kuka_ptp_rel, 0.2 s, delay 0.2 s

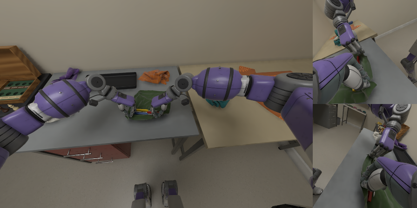R joints 90 41 -95 99 98 -46 -30, 410 -44 858, -19 0 -98, 16 99 -4, 0, tips 15 48 123, 23 60 125, 6 55 124, -10 43 56. L joints 71 44 -65 92 96 -68 -48, 426 109 857, -20 0 -98, -6 100 1, 0, tips 15 -38 125, 21 -50 125, 7 -48 126, -10 -43 56. Torso joints 465. Base. Head -5 55. Camera 142 -6 1342, 57 -5 -82, -9 -100 0

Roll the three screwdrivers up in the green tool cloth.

R: PTP_REL {A1 0.61, A2 -2.68, A3 0.07, A4 -6.72, A5 5.55, A6 -3.45, A7 -3.77}
R: GRIP(0.2)
L: PTP_REL {A1 1.87, A2 -3.76, A3 -0.09, A4 -7.58, A5 1.95, A6 -3.68, A7 -1.56}
L: GRIP(0.4)
